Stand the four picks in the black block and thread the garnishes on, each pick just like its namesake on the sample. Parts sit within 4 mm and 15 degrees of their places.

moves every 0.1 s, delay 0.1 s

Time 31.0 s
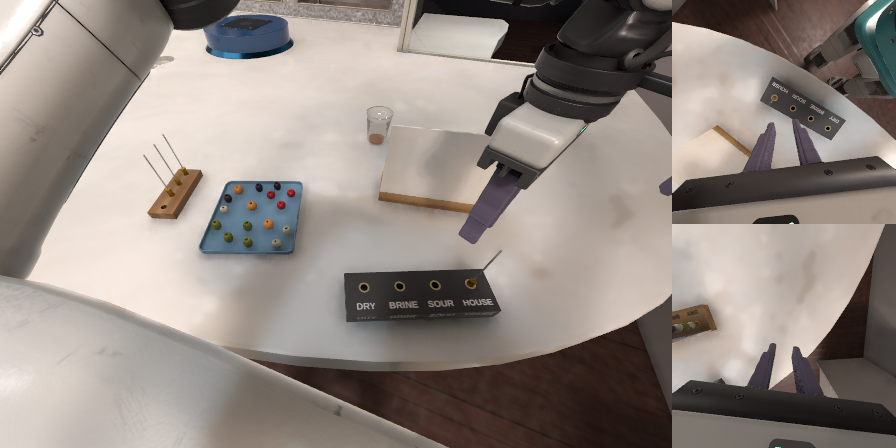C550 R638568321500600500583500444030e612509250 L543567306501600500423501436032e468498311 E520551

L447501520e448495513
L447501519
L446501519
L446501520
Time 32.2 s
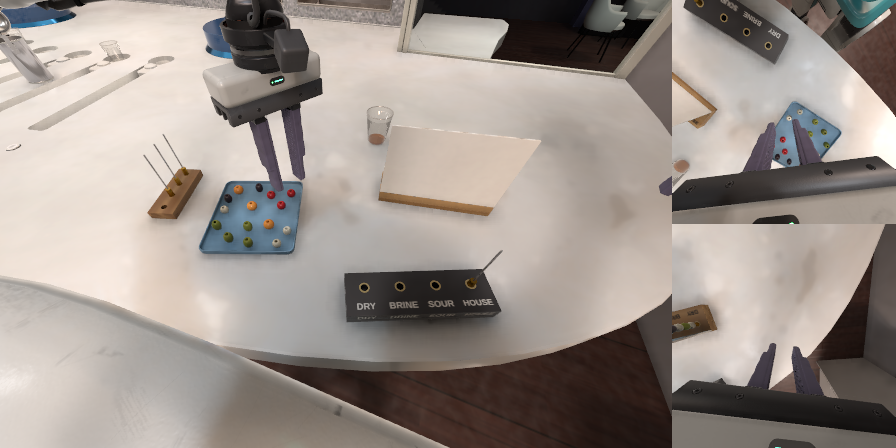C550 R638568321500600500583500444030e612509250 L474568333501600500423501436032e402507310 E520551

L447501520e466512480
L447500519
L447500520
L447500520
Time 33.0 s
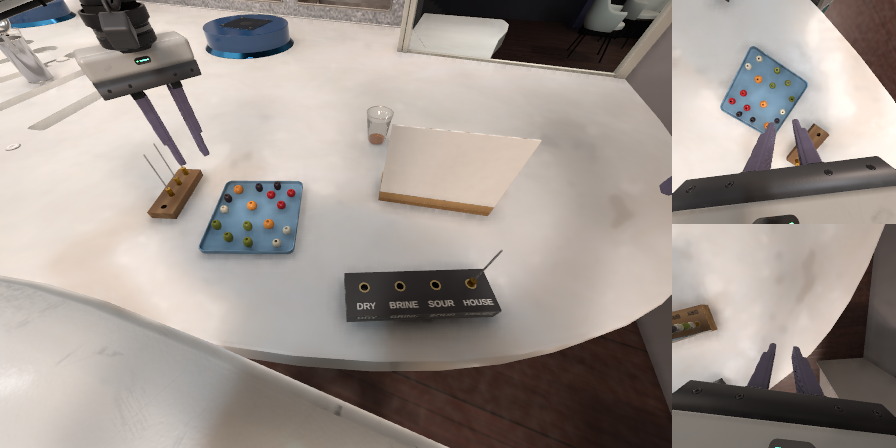C550 R638568321500600500583500444030e612509250 L428568350501600500423501436032e380520295 E520551

L447501521e492504490
L449501520e495505494
L455503517e497505497
L464506514
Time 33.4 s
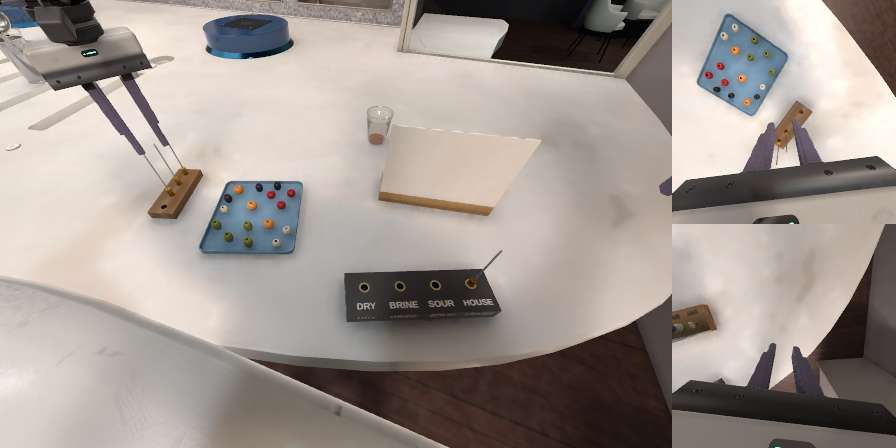C550 R638568321500600500583500444030e612509250 L406569359501600500423501436032e377522292 E520551

L477508510
L488508506
L496505502
hold
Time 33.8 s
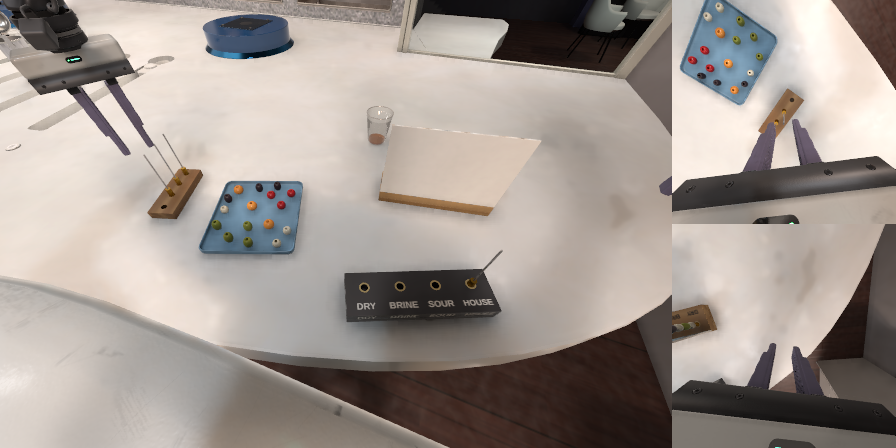C550 R638568321500600500583500444030e612509250 L400572361501600500423501436032e377523292 E520551

hold
hold
L500500501
hold
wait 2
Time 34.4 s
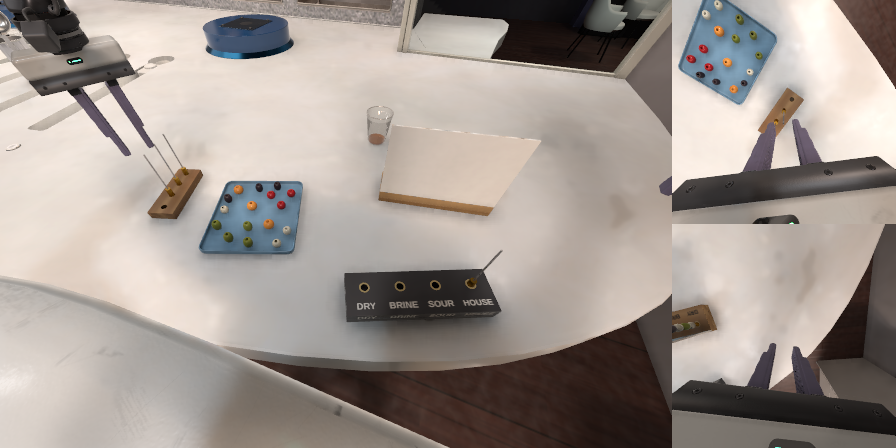C550 R638568321500600500583500444030e612509250 L400572362500600501423501436032e377523292 E520551

L501506500
L501514500
L500526500
L500536501
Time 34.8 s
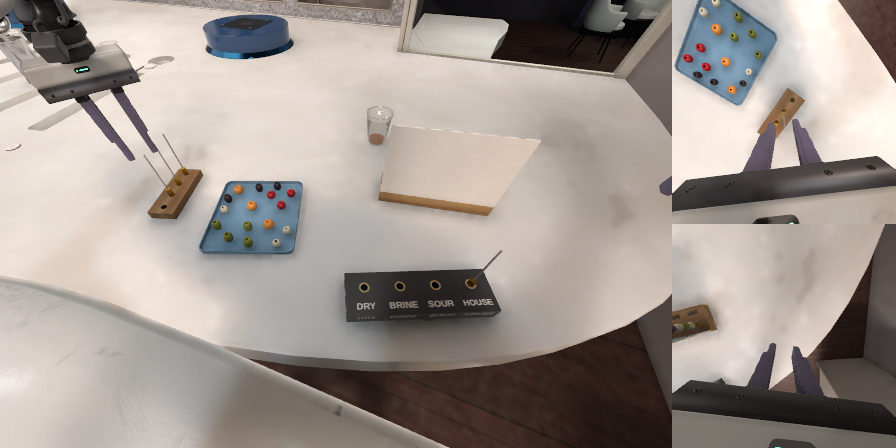C550 R638568321500600500583500444030e612509250 L400578362500600501423501436032e376525291 E520551

L500542501
L500542500500500500500
L500536500
L500528500
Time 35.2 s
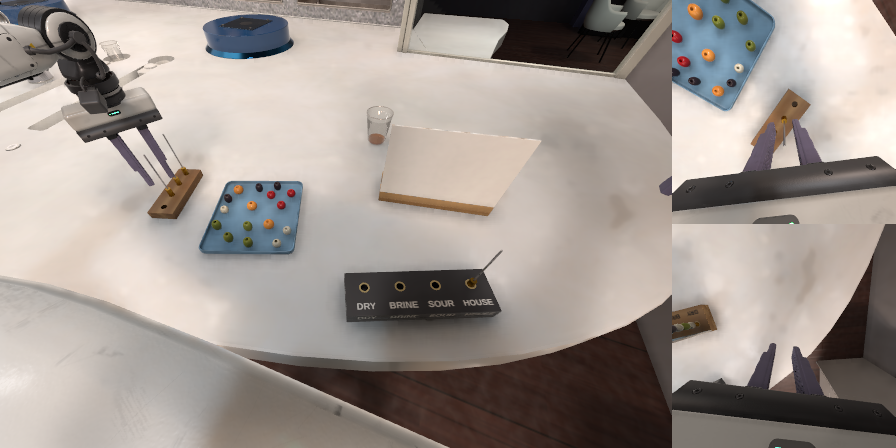C550 R638568321500600500583500444030e612509250 L400596362500600500423500436032e376528291 E520551

L500519500
L500512500
L500506500
hold
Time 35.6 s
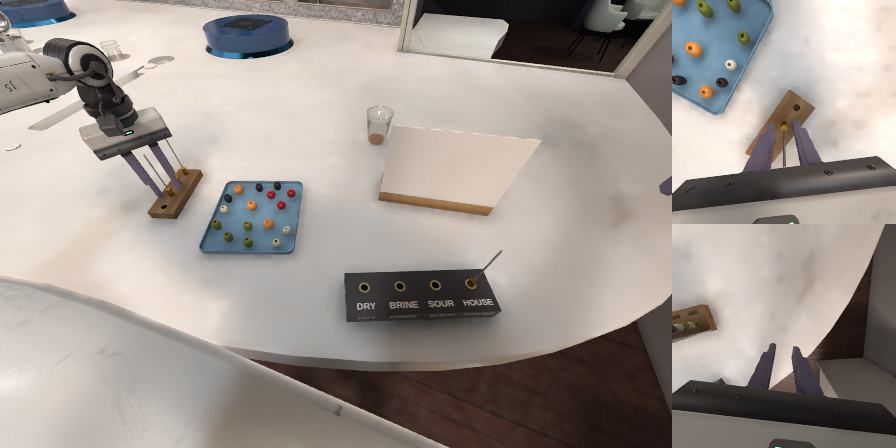C550 R638568321500600500583500444030e612509250 L400602362500600500423500436032e376529291 E520551

hold
L500500500500500500468
hold
hold
hold
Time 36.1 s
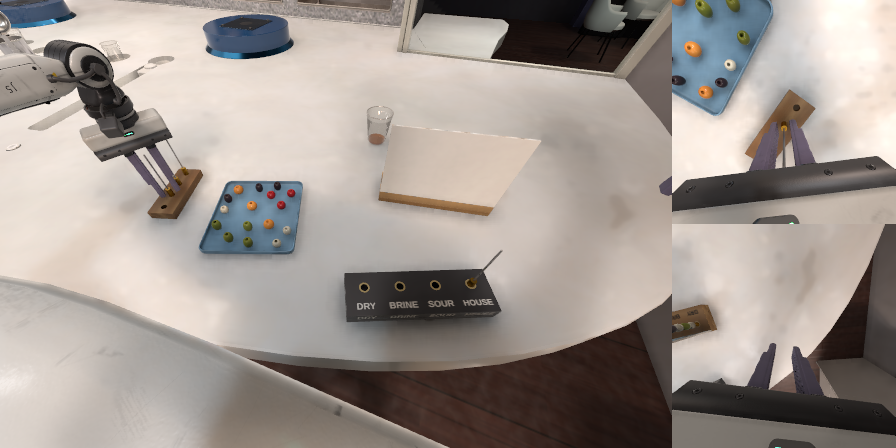C550 R638568321500600500583500444030e612509250 L400602362500600500423500436011e376529291 E520551

hold
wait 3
L501493500
L501484500
L500471500
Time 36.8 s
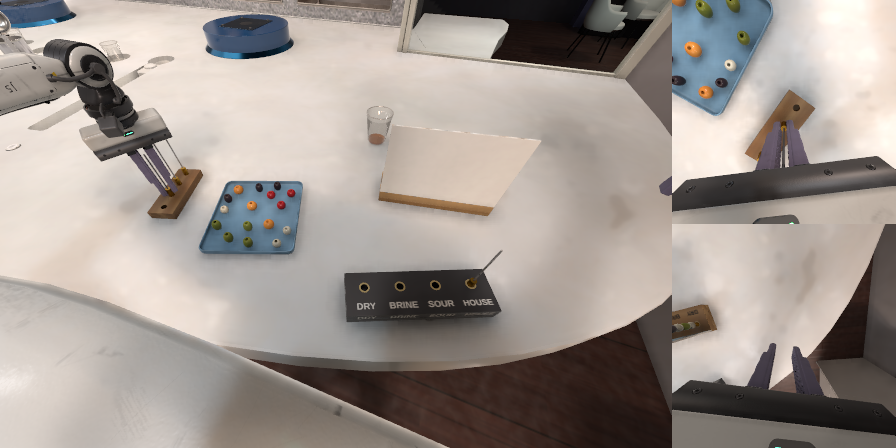C550 R638568321500600500583500444030e612509250 L400600362500600500423500436011e376529290 E520551

L500459500e502489501
L500451500
L500447500
L500450500
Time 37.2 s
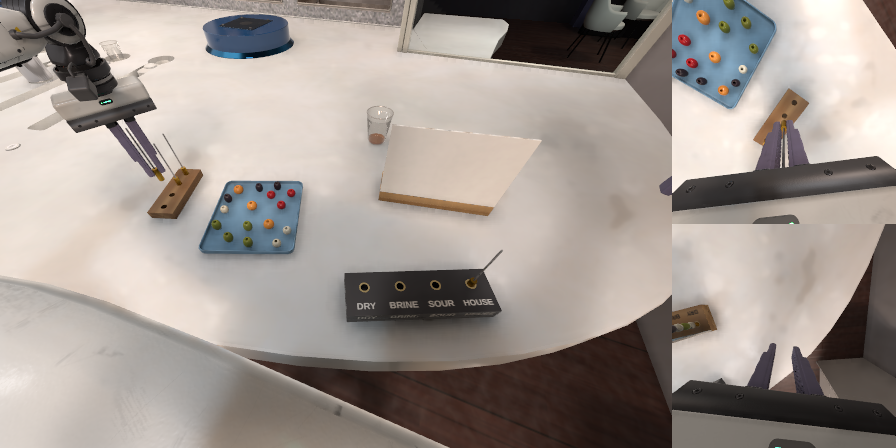C550 R638568321500600500583500444030e612509250 L400581362500600501423501436011e376524291 E520551

L502456499
L511469495
L521483491
L534495486
